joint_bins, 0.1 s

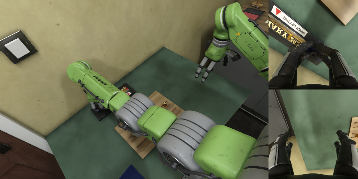R joints -2 -38 91 65 106 164 18, 421 -183 130, 0 0 -100, 0 100 0, 126, tips 18 -74 147, 18 74 147, -18 74 147, -18 -74 147. L joints 12 50 7 39 140 123 79, 652 307 48, -6 -6 -100, -69 73 0, 0, tips 19 5 146, 18 -5 146, -18 -16 146, -18 18 146. Torso joints 741. Base. Camera 160 336 703, 56 -25 -79, -57 -81 -16

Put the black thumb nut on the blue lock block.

128 128 128 128 128 128 128 255 128 128 128 128 128 128 128 128 128 128 128 128 128 126 133 125 125 128 88 1 128 128 128 128 128 128 128 128 128 128 128 128 128 128 128 128
